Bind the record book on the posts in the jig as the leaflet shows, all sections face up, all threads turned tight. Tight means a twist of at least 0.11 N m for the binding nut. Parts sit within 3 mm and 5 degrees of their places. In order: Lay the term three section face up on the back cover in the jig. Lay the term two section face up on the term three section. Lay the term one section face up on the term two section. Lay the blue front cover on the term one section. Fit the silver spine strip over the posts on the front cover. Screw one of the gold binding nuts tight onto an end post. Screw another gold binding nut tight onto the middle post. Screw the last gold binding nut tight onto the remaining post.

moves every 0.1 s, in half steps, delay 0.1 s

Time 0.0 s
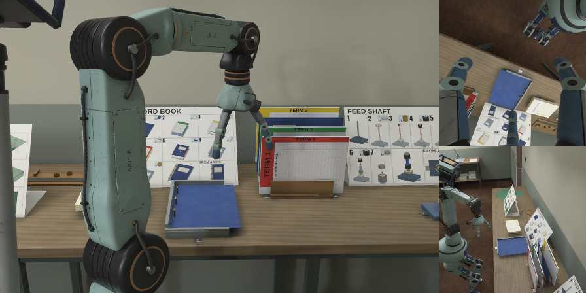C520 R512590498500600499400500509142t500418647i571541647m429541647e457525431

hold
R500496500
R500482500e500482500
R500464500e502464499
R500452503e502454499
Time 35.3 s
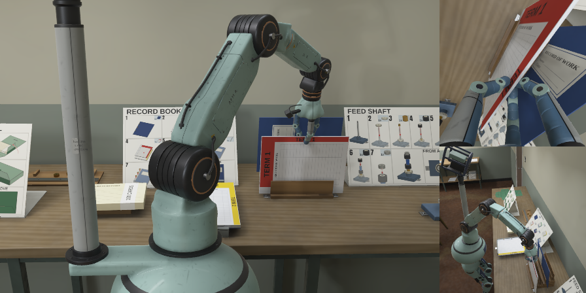C520 R574619597499598519496481598005t500486647i507505648m493505648e522527522

Rt500530480i467480468m532481469
Rm531481471
Rt500528481
R500494500i469481470
R500474500
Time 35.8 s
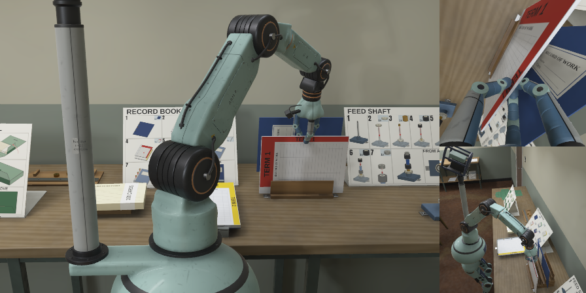C520 R574619597499598519496481598000t500489646i505504646m495504645e522528522

R500450500t500527482
R499426498
R499416498500502500500
R496422498495508504500
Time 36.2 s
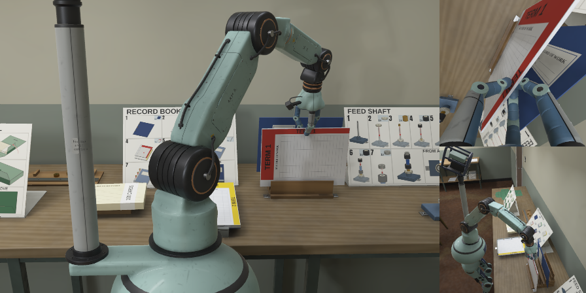C520 R574610597500598519496481598000t500490646i505504646m495505645e521525520

R495442497488516508500
R488466492483522511500
R480486486480524514500
R473498478480526517500
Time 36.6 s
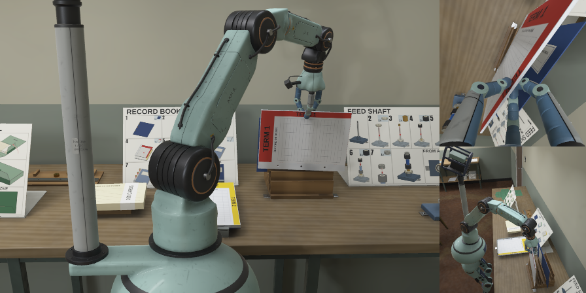C520 R572597596497599512507488599000t500489646i505504646m495504645e520525521

R469502476480526517500
R467506476479526518500
R467510476479526518500
R465514474479526518500
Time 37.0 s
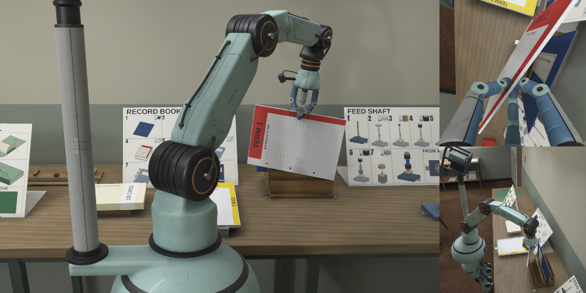C520 R566597591486599499527505596000t500489646i505504646m495504645e521528523

R465516474479526518500
R467518476477526519500
R465518477477526519500
R466520479480524520500
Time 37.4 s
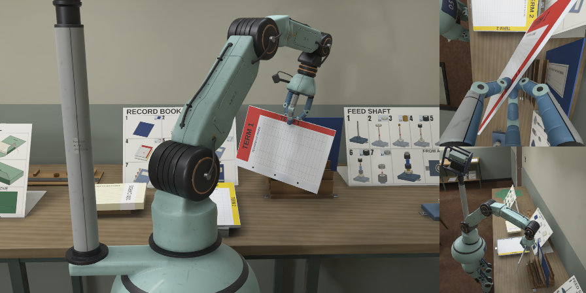C520 R558601585472595487543525587000t500489646i505504646m495504645e523530525

R465520477480526520500
R465522477480526520500
R463522479478526521500
R466522479481524521500
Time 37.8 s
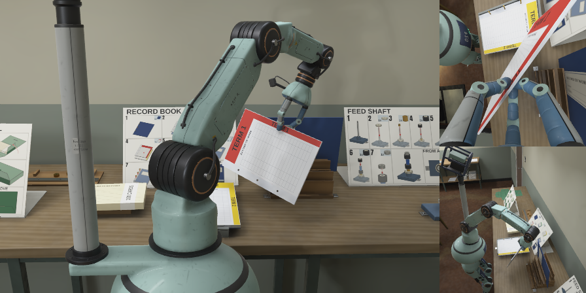C520 R550605580456588480554543572000t500489646i505504646m495504645e524532526

R466524479481524521500
R466526479481524521500
R466528479481526521500
R466530479480526522500
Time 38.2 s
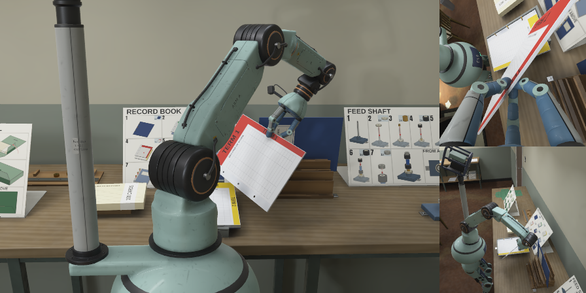C520 R542610575440577478558561554000t500489646i505504646m495504645e526533526

R465530480481526524500
R466532482483526523500
R469536482483526520500
R469540482483526520500
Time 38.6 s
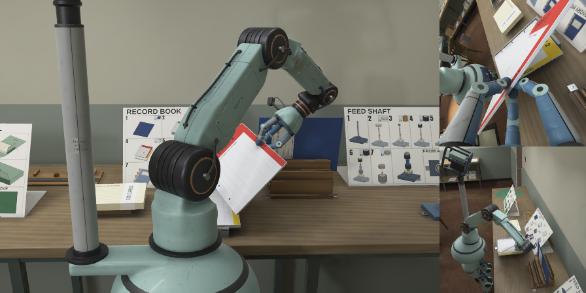C520 R534617571425563481556576533000t500489646i505504646m495504645e529535526

R470544483484526521500t500528481
R473544484484524521500
R474544485484522519500
R480536488490518513500
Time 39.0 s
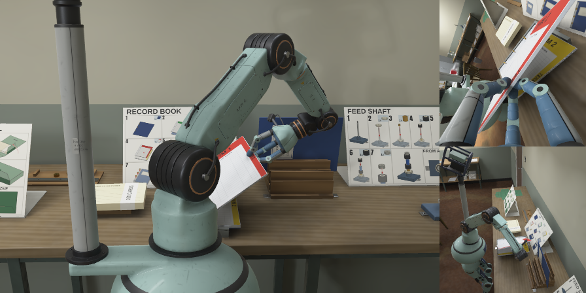C520 R526626567414549490548587512000t500489646i505504646m495504645e533539526

R485526492495514510500
R493512495497508505500
hold
R500500500
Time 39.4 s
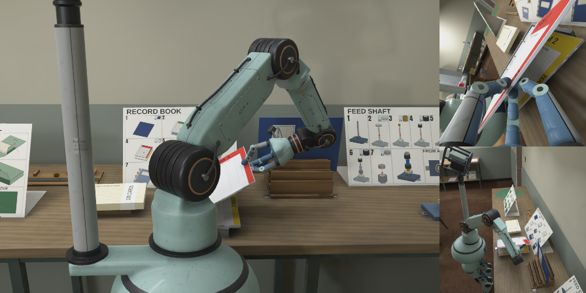C520 R523631565410543496543590502000t500489646i505504646m495504645e535542527

hold
hold
hold
R479498497
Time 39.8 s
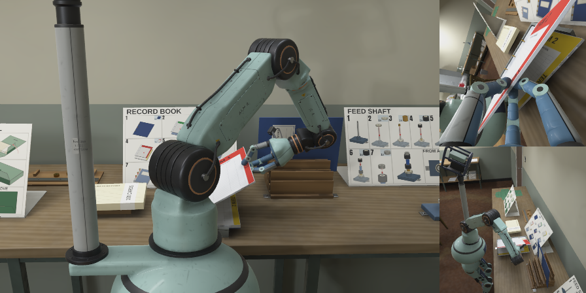C520 R523632565410543496543590502000t500489646i505504646m495504645e535542527

R458498497501502502500
R446498496
R446498496501502502500
R451502497
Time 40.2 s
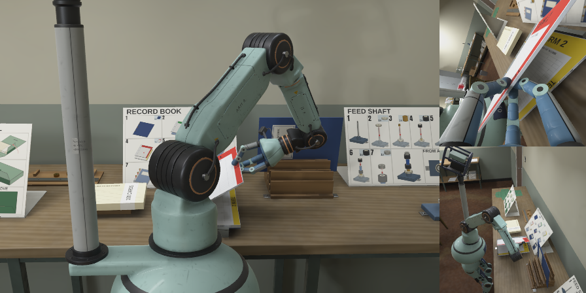C520 R514631565410543498543590502000t500489646i505504646m495504645e532538527

R456506498
R473514499
R492522499
R504524499
